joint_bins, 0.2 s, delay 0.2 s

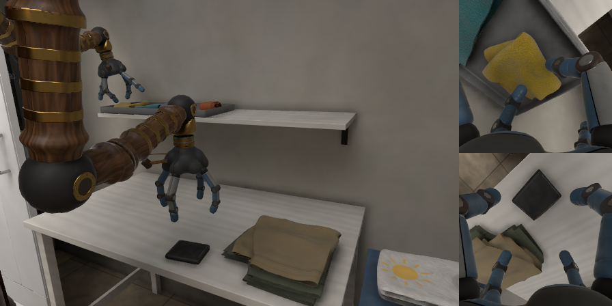R joints 51 -11 -60 110 -10 -104 -1, 477 -115 169, 0 0 -100, 99 13 0, 140, tips 0 -80 179, 80 0 179, 0 80 179, -80 0 179. L joints 34 60 -25 52 32 -100 -12, 870 525 448, 17 -14 -98, -99 0 -17, 50, tips 0 35 179, 146 0 158, 0 -35 179, -146 0 158. Torso joints 644. Base. Camera -216 -629 545, 85 45 -25, 46 -89 -3

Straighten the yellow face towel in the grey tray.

128 128 128 128 128 128 128 183 128 128 128 128 128 128 128 128 128 128 128 128 127 129 128 126 128 127 126 65 128 128 128 128 128 128 128 128 128 128 128 128 128 128 128 128
